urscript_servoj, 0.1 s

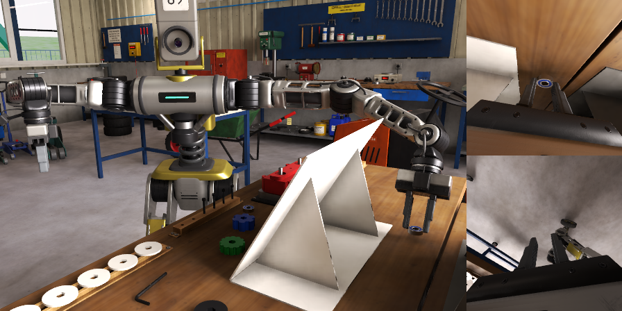R joints 110 82 -101 126 -83 95 -73, 330 -330 131, 1 0 -100, -89 -45 -1, 28. L joints 97 76 -121 48 -42 61 -73, 454 618 34, 43 -24 -87, 49 87 0, 31. Torso joints 380. Base. Camera 1294 287 412, -96 -9 -25, -9 100 -2
servoj([1.9224, 1.4332, -1.7698, 2.1938, -1.4458, 1.6573, -1.2801]) # right
rq_move(191) # right
servoj([1.6855, 1.3328, -2.1123, 0.8391, -0.7362, 1.0622, -1.2703]) # left
rq_move(184) # left
set_torso([0.380])
set_base([0.000, 0.000, 0.0000])

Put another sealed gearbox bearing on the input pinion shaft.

servoj([1.8069, 1.4425, -2.0913, 0.9071, -0.8685, 1.1491, -1.2347]) # left
rq_move(255) # left
set_base([0.000, 0.000, 0.0001])
